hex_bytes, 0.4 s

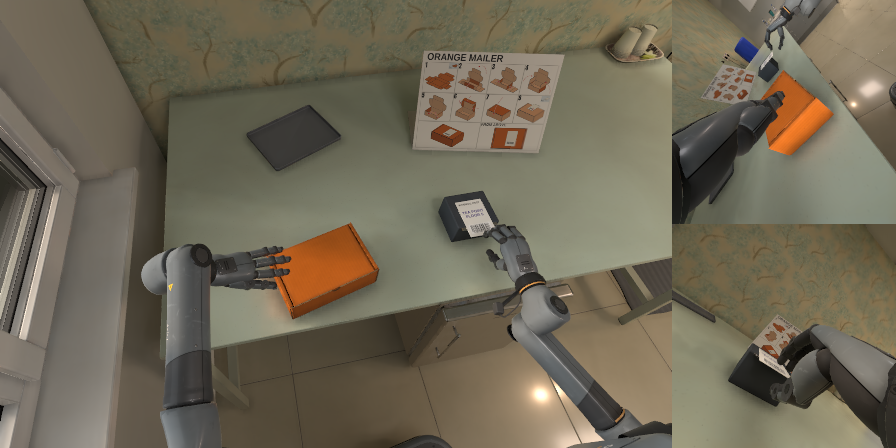R 413 853 502, -15 70 70, -10 -72 69, 30, tips 17 24 123, 26 71 124, 6 70 124, -15 71 121. L -193 827 379, 0 98 21, -92 8 -38, 27, tips 58 -103 74, 33 -140 100, 6 -153 102, -22 -144 97. Base. Camera 1938, 1 84 55, 100 -2 0

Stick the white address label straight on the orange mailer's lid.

80B8C68F5800800800ADF800800800800800800800800800800800800804803804800800800B83800800800800800800800800800800800800800800800
